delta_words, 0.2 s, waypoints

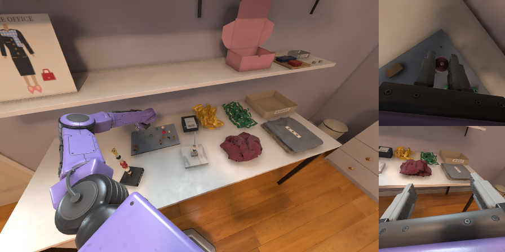R 530 384 -117, 3 12 99, 92 -38 2, 94. L -350 629 616, -57 77 30, 46 -1 89, 25. Head 34 45. Camera 1543, 0 71 71, 100 0 0

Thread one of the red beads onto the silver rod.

R right 0 tipaway 0 L right 55 up 24 near 32 tipnear 1 cw 7 close 24
